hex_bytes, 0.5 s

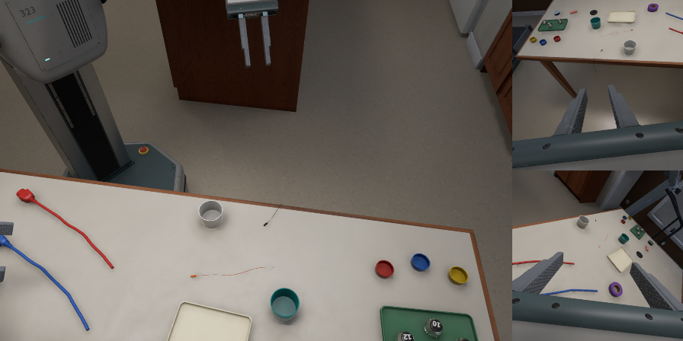R -445 599 301, 85 48 22, 43 -38 -82, 128. L 6 576 825, 12 69 -72, -99 3 -13, 41. Camera 812, 0 78 63, 100 0 0

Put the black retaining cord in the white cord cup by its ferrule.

800804806800800800000ABA7AFCA4698772995C38
